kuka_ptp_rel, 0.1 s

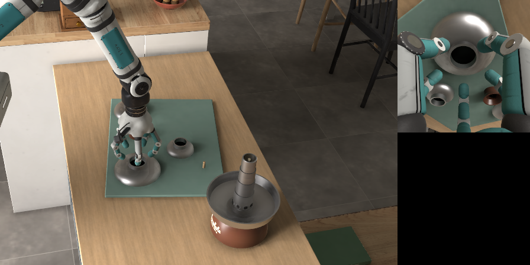R joints -30 48 107 0 24 -70, 490 247 872, 0 0 -100, -17 99 0, 70, tips 0 -44 146, 41 -13 146, 25 35 146, -25 34 146, -41 -13 146. Torso joints 802. Base. Camera 564 -1076 2039, 6 77 -63, 100 -3 6

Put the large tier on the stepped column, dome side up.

GRIP(70.1)
